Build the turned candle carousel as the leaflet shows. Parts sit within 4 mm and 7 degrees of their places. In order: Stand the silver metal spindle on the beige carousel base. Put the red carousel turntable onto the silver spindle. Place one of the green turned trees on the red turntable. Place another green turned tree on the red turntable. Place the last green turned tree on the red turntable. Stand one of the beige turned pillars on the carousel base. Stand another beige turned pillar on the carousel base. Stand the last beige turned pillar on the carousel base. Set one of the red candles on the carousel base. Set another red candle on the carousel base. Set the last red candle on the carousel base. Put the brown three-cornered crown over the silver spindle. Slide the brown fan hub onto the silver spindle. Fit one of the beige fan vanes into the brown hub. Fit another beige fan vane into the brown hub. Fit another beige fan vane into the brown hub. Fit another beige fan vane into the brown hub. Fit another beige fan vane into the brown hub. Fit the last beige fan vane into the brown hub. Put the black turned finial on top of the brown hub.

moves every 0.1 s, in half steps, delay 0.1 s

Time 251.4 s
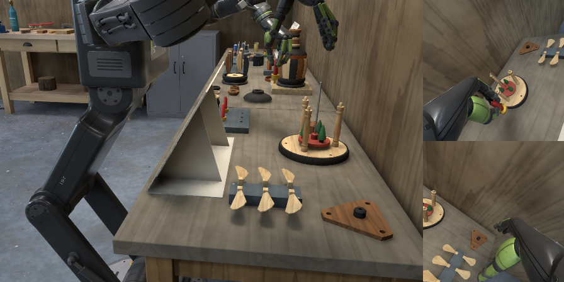C521 R544522446499600500599501487096t515488623i521606624m504606625r487607622l472604602e484503388 L555549549500600494419503559007t515465624i524444626m506442625r490460563l479461557e495516634

L560506421498478499500
L560510419498478499500
L557518423498478499500
L556526424499478497500
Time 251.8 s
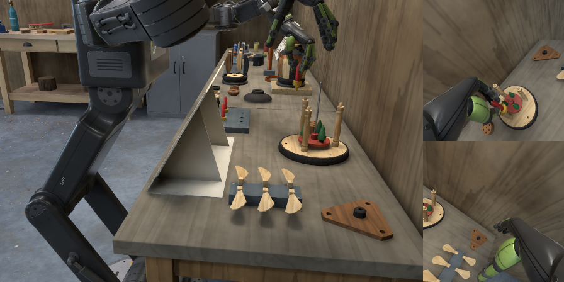C521 R544522446499600500599501487096t515488623i521606624m504606625r487607622l472604602e484503388 L569551531501600492411504545007t515465624i524444626m506442625r490460563l479461557e515519618

L556532426499478497500
L555540428496480499500e546514417
L551552433496482499500
L547562440499482497500
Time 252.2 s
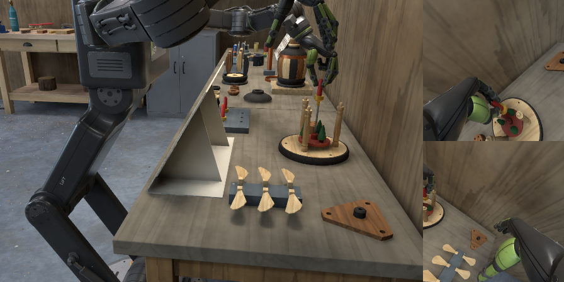C521 R544523446499600500599501487096t515488623i521606624m504606625r487607622l472604602e484504388 L582559515502600491405505530007t515465624i524444626m506442625r490460563l479461557e527523600

L538576452499484497500
L527586465499486497500
L515584482499488497500
L506572496498492499500
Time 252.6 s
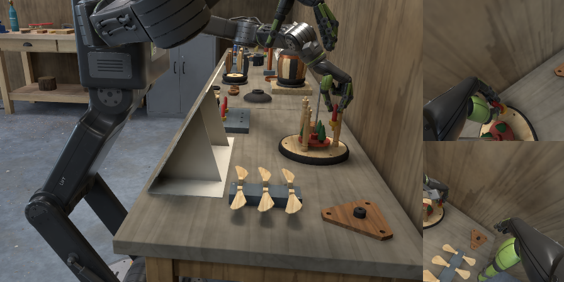C521 R544522445499600500599501487096t515488623i521606624m504606625r487607622l472604602e484504388 L590575504505599490402506519007t515465624i524444626m506442625r490460563l479461557e531530586

L501556503500496500500
L499538504e496514494
L499520504
hold
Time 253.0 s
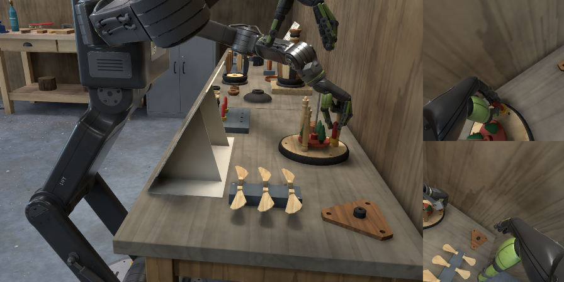C521 R544522446499600500599501487096t515488623i521606624m504606625r487607622l472604602e484503388 L590586504505599490402506517007t515465624i524444626m506442625r490460563l479461557e530537583

L497500503
hold
hold
hold
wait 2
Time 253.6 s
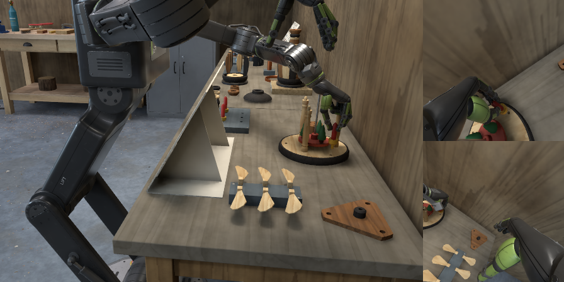C521 R544522445499600500599501487096t515488623i521606624m504606625r487607622l472604602e484503388 L590587504505599490402506516007t515465624i524444626m506442625r490460563l479461557e530537584

hold
L497506501
L496514501
L496514501
L498510499
L497510501
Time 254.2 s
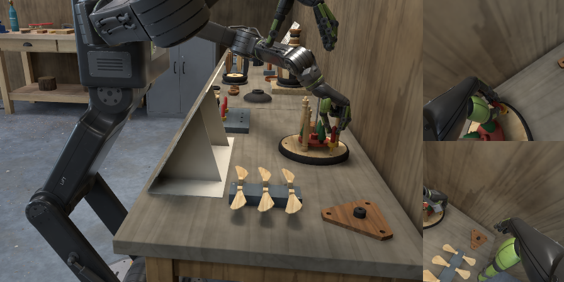C521 R544522445499600500599501487096t515488623i521606624m504606625r487607622l472604602e484503388 L590589504505599490402506516007t515465624i524444626m506442625r490460563l479461557e530538583

L497510501
L499510502
L499510502
L497510501
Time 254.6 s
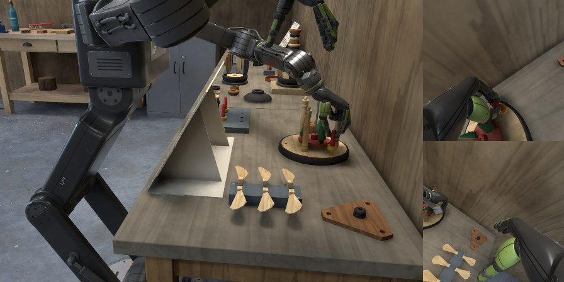C521 R544522445499600500599501487096t515488623i521606624m504606625r487607622l472604602e484503388 L590592504505599490402506516007t515465624i524444626m506442625r490460563l479461557e529539583

L497510501
L499510502
L499510502
hold
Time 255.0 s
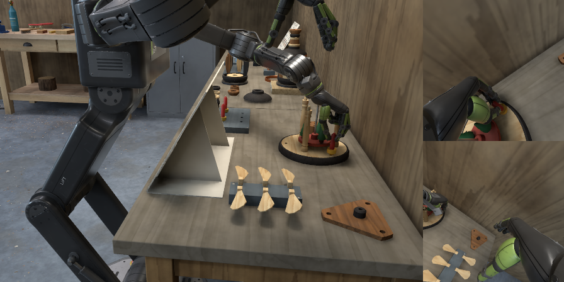C521 R544522445499600500599501487096t515488623i521606624m504606625r487607622l472604602e484503388 L590595504505599490402506516007t515465624i524444626m506442625r490460563l479461557e529541582

hold
hold
hold
L497500503
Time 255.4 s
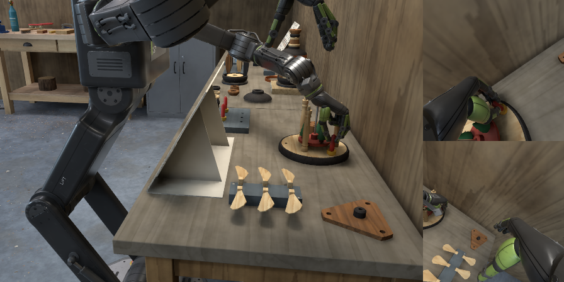C521 R544522445499600500599501487096t515488623i521606624m504606625r487607622l472604602e484503388 L590596504505599490402506516007t515465624i524445626m506442625r490460563l479461557e529541582

hold
L499500504
hold
L499500504
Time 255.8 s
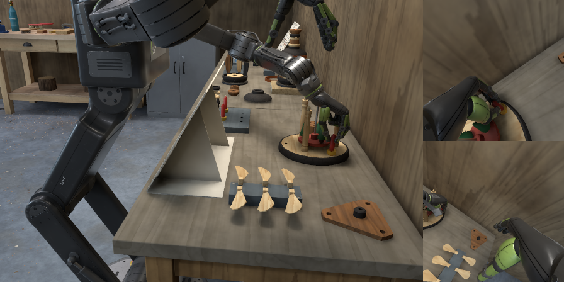C521 R544522445499600500599501487096t515488623i521606624m504606625r487607622l472604602e484503388 L590596504505599490402507517006t515465624i524445626m506443625r490460563l479461557e529541583

hold
Lt500497500m500501500r500500499l500500499
Lt500499500i500501500
Lt500501500i500499500m500499500r500500501l500500501
Lt500503500i500496500m500496500r500500501l500500501
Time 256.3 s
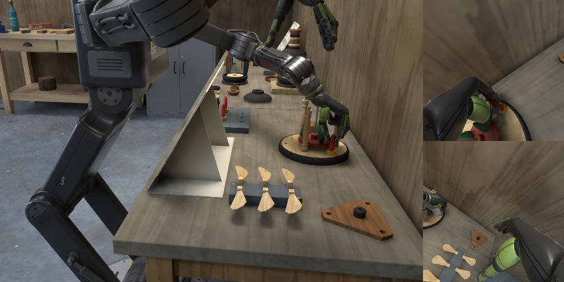C521 R544522445499600500599501487096t515488623i521606624m504606625r487607622l472604602e484503388 L590596504505599490402506517007t515466625i524444627m506443625r490460563l479461557e529541583

Lt500505500i500495500m500494500
Lt500510500i499484500m500490500r500500501l500500501
Lt500506500i499490499m500493500r500500502
Li499494499m500496500l501500501
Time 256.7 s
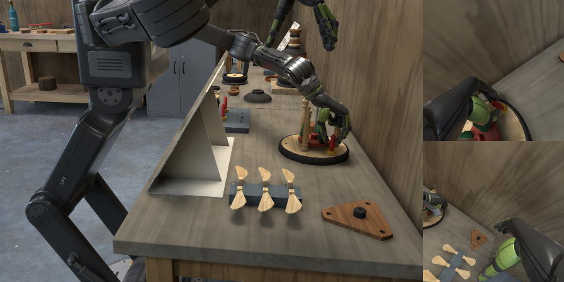C521 R544522445499600500599501487096t515488623i521606624m504606625r487607622l472604602e484503388 L590596504505599490402506516023t514473625i524434627m506434625r490460564l478461558e529541583

Li500501499l501500501
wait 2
L497490501
L497480501
L499472502
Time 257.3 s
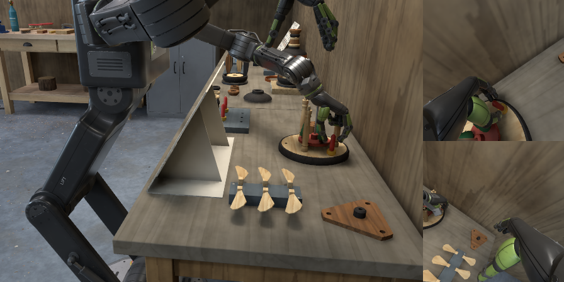C521 R544522445499600500599501487096t515488623i521606624m504606625r487607622l472604602e484503388 L590595504505599490402506517027t515474625i524433625m506432625r490460566l479461559e529541583

L499468502
L497464501e508480503
L497468501e508478501
L497482501e502492501
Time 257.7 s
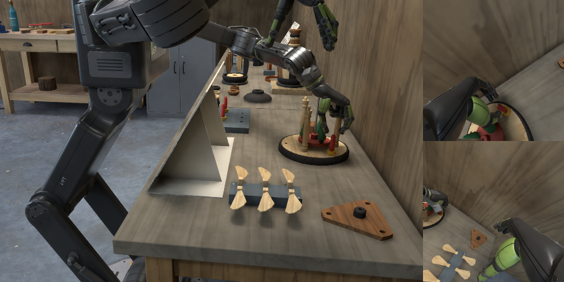C521 R544523445499600500599501487096t515488623i521606624m504606625r487607622l472604602e484503388 L590588504505599490402507516027t515474625i524433625m506432625r490460566l479461559e530538584

L499492502e500498500
hold
hold
L497480501t500503500i500496500m500496500
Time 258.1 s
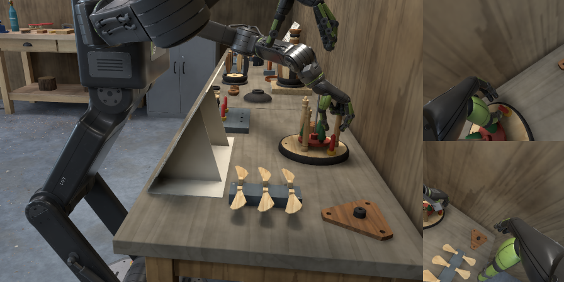C521 R544523445499600500599501487096t515488623i521606624m504606625r487607622l472604602e484503388 L590587504505599490402506517027t515474625i524433625m506432625r490460566l479461559e530537584

L497460501
L497436501
L494420504
L483412513500506500500
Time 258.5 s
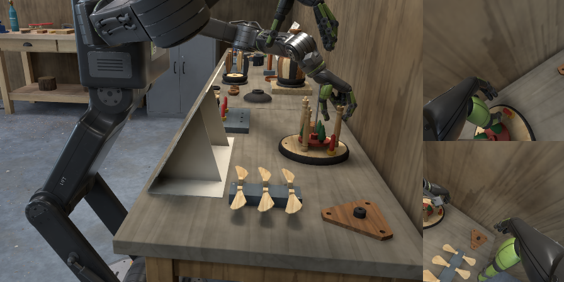C521 R544522445499600500599501487096t515488623i521606624m504606625r487607622l472604602e484503388 L590577504505599490402507516033t514477625i524429625m506429625r490460566l479461559e531534584

L466416524500512500500e498460535
L446430538500516500500e489462555
L430448549502520501500
L421462557501522503500
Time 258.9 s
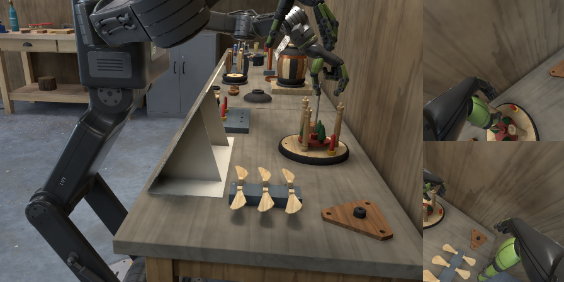C521 R544523445499600500599501487096t515488623i521606624m504606625r487607622l472604602e484503388 L581561510505599490404507525034t514477625i524429625m506428625r490460566l479461559e530525592

L417470560501522503500
L419478562504524501500
L420484565504526501500
L421490568503526503500
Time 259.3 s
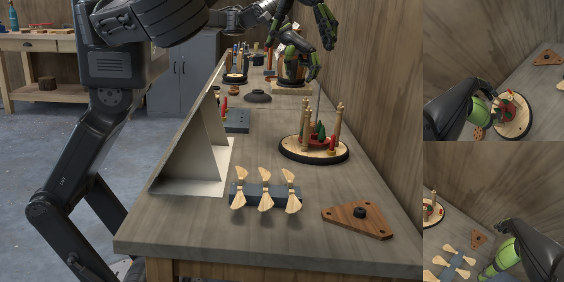C521 R544522446499600500599501487096t515488623i521606624m504606625r487607622l472604602e484504388 L564555523503600491409506542034t514477625i524429625m506428625r490460566l479461559e522522609

L422492570501528503500e424482583
L425494573502528501500
L428498577502528501500
L433504580503530503500
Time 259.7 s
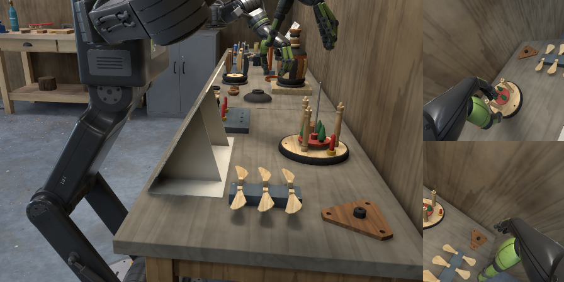C521 R544522446499600500599501487096t515488623i521606624m504606625r487607622l472604602e484503388 L547554538501600493420505559034t514477625i524429625m506428625r490460566l479461559e505519627

L439504582504530501500
L442506586502530501500
L448510588502528501500
L453514592502528501500e385474525
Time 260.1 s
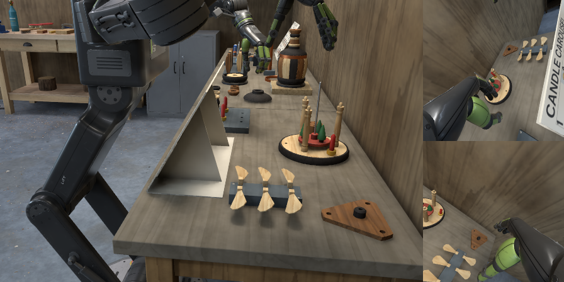C521 R544522446499600500599501487096t515488623i521606624m504606625r487607622l472604602e484503388 L534555557500600495435504576034t514477625i524429625m506428625r490460566l479461559e480514640

L459516592502528501500e395480516
L463520593502528501500
L467522592503528499500
L471528594503528499500
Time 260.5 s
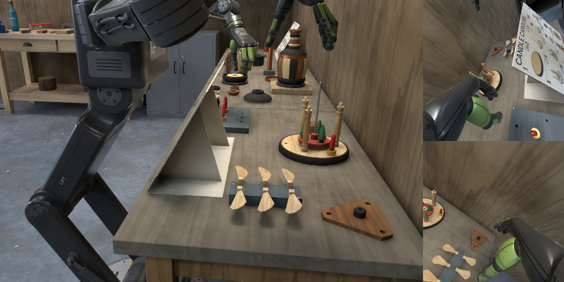C521 R544522446499600500599501487096t515488623i521606624m504606625r487607622l472604602e484504388 L525559577499600496452503588034t514477625i524429625m506428625r490460566l479461559e457508643

L473532594503526499500
L476538591503526499500
L479544588503524499500
L481554583503522499500
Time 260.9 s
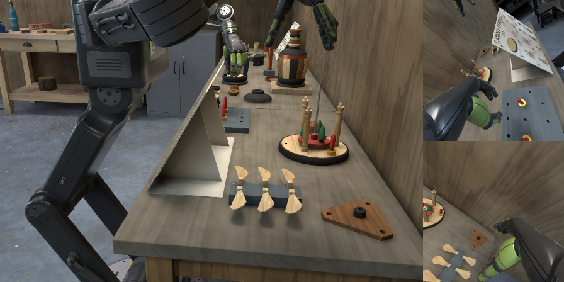C521 R544522446499600500599501487096t515488623i521606624m504606625r487607622l472604602e484504388 L520567597500600498469502595034t514477625i524429625m506428625r490460566l479461559e446506642

L485562573504520499500
L488564553503518499500
L492560533503514499500
L496548518503510499500
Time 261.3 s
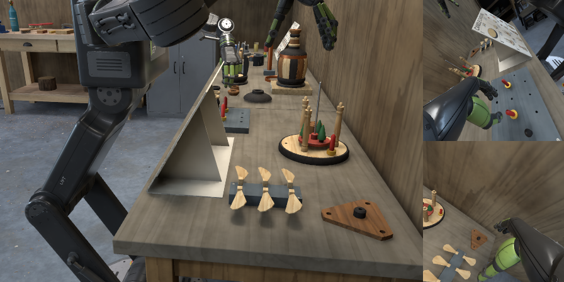C521 R544522446499600500599501487096t515488623i521606624m504606625r487607622l472604602e484504388 L517581612500600499483501599034t514477625i524429625m506428625r490460566l479461559e447506643

L497534508502506501500
L497518501
hold
hold
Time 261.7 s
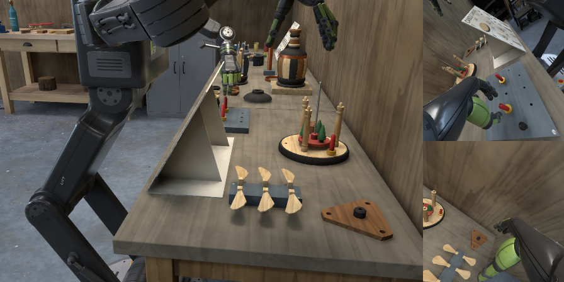C521 R544522446499600500599501487096t515488623i521606624m504606625r487607622l472604602e484504388 L517588614500600499487501599034t514477625i524429625m506428625r490460566l479461559e450507643

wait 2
L499496497
L498496495
L498496495
hold
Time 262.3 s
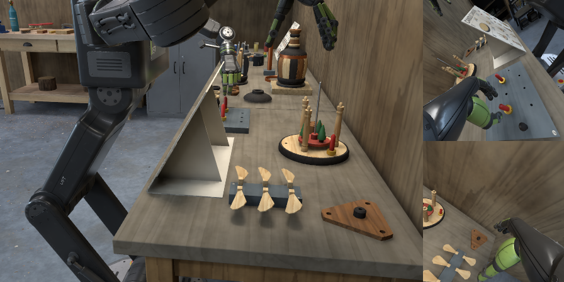C521 R544522446499600500599501487096t515488623i521606624m504606625r487607622l472604602e484504388 L517588613500600500487500599034t514477625i524429625m506428625r490460566l479461559e450507643

hold
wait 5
L498514499
L498530499
L500532500
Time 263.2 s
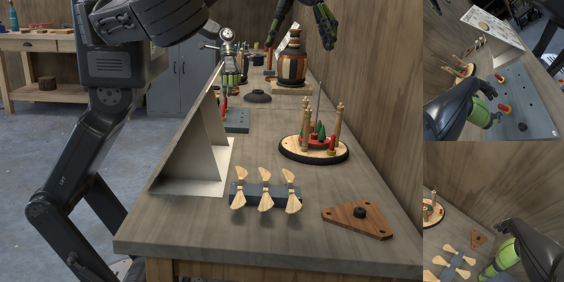C521 R544522446499600500599501487096t515488623i521606624m504606625r487607622l472604602e484504388 L517590613500600500487500599034t514477625i524429625m506428625r490460566l479461559e451508643

L498526499
L498518499
L498512499501500498500
L499506497
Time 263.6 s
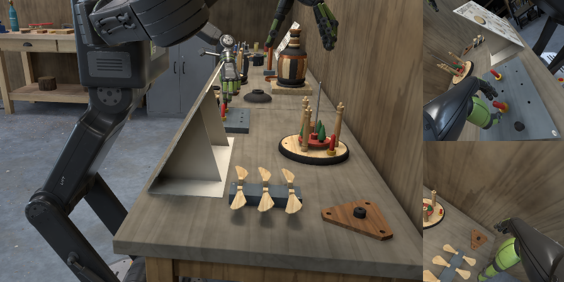C521 R544522446499600500599501487096t515488623i521606624m504606625r487607622l472604602e484504388 L517596613500600500487500599034t514477625i524429625m506428625r490460566l479461559e454509643

hold
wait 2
Lt501493500i500505500m500505500
hold
Li500505500m500505500
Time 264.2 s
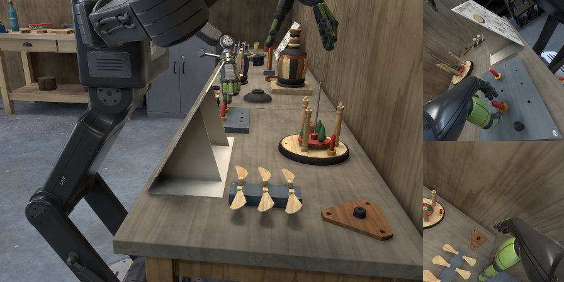C521 R544522446499600500599501487096t515488623i521606624m504606625r487607622l472604602e484504388 L517596613500600500487500599032t515476625i524429625m506429625r490460566l479461559e454509643

Lt500495500i500505500m500505500
Lt500496500i500505500m500505500
Lt500495500i500505500m500505500
Lt500495500i500505500m500505500
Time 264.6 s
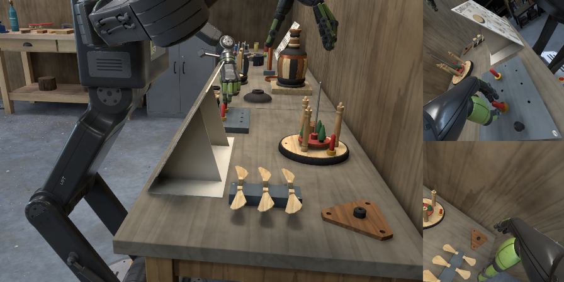C521 R544522446499600500599501487096t515488623i521606624m504606625r487607622l472604602e484504388 L517596613500600500487500599017t515469625i524436626m506436625r490460566l479461559e454509643

Lt500495500i500505500m500505500
Lt500495500i500506500m500505500
Lt500500499i500501500m500505500
Lt500497499i500502499m500501500
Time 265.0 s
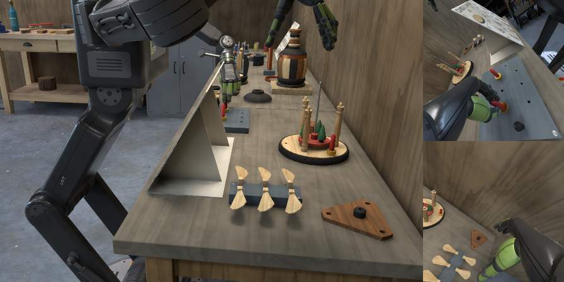C521 R544522446499600500599501487096t515488623i521606624m504606625r487607622l472604602e484504388 L517596613500600500487500599008t515465625i524441626m506442625r490460566l479461559e454509643

Lt500494498i499503499r500500499l500500499
L498494499m500500499r500500498
L498486499l500500498
L496478499m500502499r500500498
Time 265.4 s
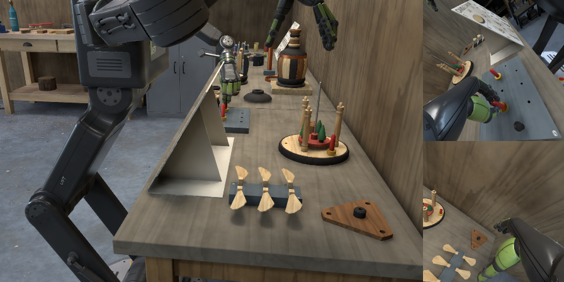C521 R544522446499600500599501487096t515488623i521606624m504606625r487607622l472604602e484504388 L517596613500600500487500599007t515464625i524442626m506442626r490460565l479461558e454509643

L497470497
L499466497
L499466497e485500499
L498474499e487506500
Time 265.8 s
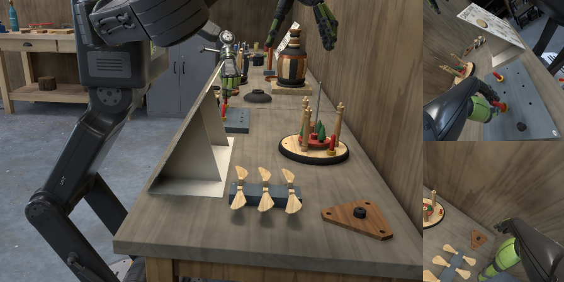C521 R544522446499600500599501487096t515488623i521606624m504606625r487607622l472604602e484504388 L517591613500600500487500599007t515464625i524442626m506442625r490460563l479461557e452508643

L498486499e498502499
Le500498500
hold
hold
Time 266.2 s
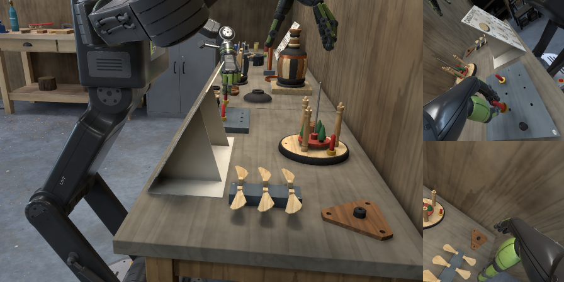C521 R544522446499600500599501487096t515488623i521606624m504606625r487607622l472604602e484504388 L517588613500600500487500599007t515464625i524442626m506442625r490460563l479461557e450508643

L503484492
L512470485
L530462468500502500500
L547462451
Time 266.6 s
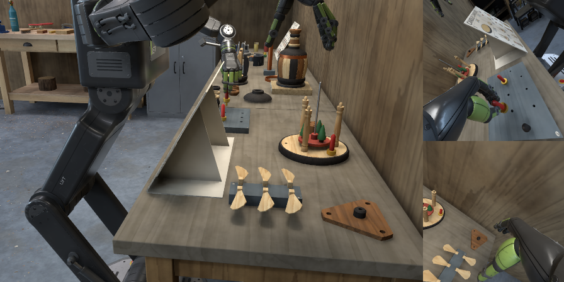C521 R544522446499600500599501487096t515488623i521606624m504606625r487607622l472604602e484504388 L518585612500600500487500599007t515464625i524442626m506442625r490460563l479461557e450508643

L562468439t501495499l500499499
L568474433
L573480430
L574482429498502499500
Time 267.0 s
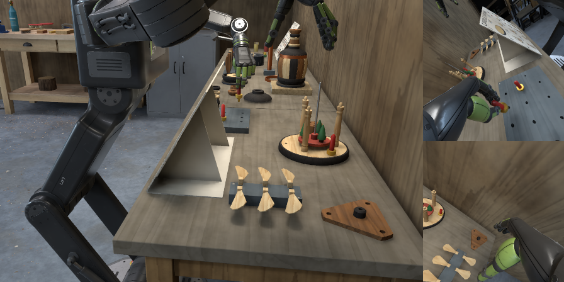C521 R544522446499600500599501487096t515488623i521606624m504606625r487607622l472604602e484504388 L531578600500600500488500599007t515464625i524442626m506442625r490460563l479460556e462511643

L571486430
L571490430
L572492428e589514470
L571494430
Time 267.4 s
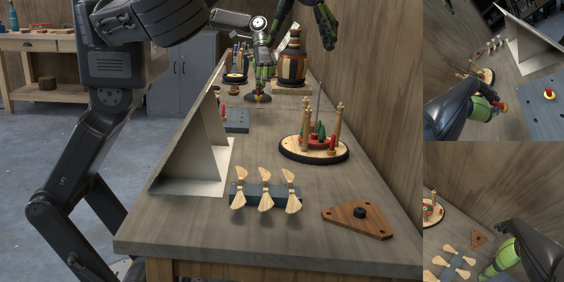C521 R544522446499600500599501487096t515488623i521606624m504606625r487607622l472604602e484504388 L548576585500600499489501599007t515464625i524442626m506442625r490460563l479460556e481516640

L571496430501502498500
L570500429
L572500428498502499500
L573504430
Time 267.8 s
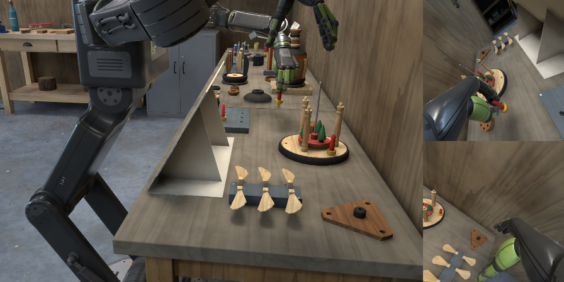C521 R544522446499600500599501487096t515488623i521606624m504606625r487607622l472604602e484503388 L564576570500600499490501599007t515464625i524442626m506442625r490460563l479460556e500519631

L571508432e575510431
L571510432e571506425
L570514434
L568520433499502497500
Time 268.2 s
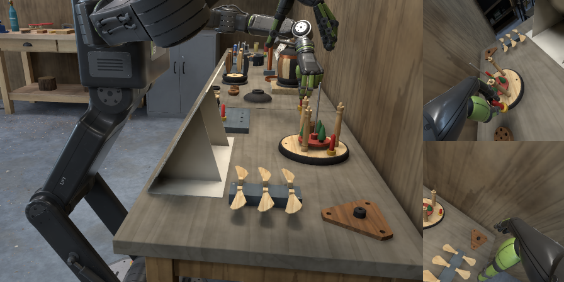C521 R544522446499600500599501487096t515488623i521606624m504606625r487607622l472604602e484503388 L581578555499600498490502599007t515464625i524442626m506442625r490460563l479460556e517522616

L556526443
L543528456
L526528475
L513526488
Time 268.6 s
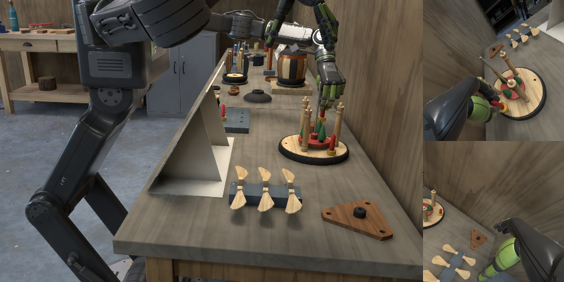C521 R544522446499600500599501487096t515488623i521606624m504606625r487607622l472604602e484503388 L594583542499600498491502600007t515464625i524442626m506442625r490460563l479460556e527526598

L505516498
L500504500
hold
hold
